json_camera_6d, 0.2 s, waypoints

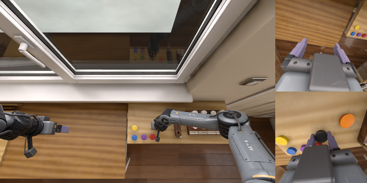R 140 270 914, 0 36 93, 100 0 0, 42. L -388 182 574, 0 36 93, 100 0 0, 94. Base. Head 0 69. Camera 987, 0 -36 -93
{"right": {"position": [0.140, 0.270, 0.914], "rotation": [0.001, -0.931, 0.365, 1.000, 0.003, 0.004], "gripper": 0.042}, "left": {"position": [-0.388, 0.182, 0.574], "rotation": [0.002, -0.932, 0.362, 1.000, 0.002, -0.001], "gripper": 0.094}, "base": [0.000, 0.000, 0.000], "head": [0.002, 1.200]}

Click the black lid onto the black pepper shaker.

{"right": {"position": [0.166, 0.248, 0.874], "rotation": [0.001, -0.930, 0.367, 1.000, 0.002, 0.002], "gripper": 0.029}, "left": {"position": [-0.387, 0.181, 0.574], "rotation": [0.002, -0.932, 0.362, 1.000, 0.002, -0.001], "gripper": 0.094}, "base": [0.000, 0.000, 0.000], "head": [0.002, 1.200]}
